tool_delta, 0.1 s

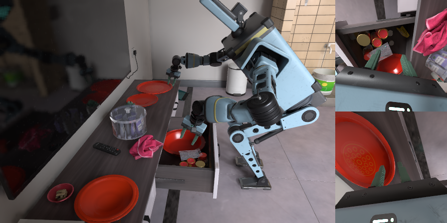R 10 696 1860, -23 97 9, 89 24 -38, 35. L 84 674 991, -29 94 16, -83 -34 44, 56. Base. Camera 1182, -1 46 89, 100 3 0

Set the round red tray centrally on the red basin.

R500500504498500500500 L500500500 B500500500
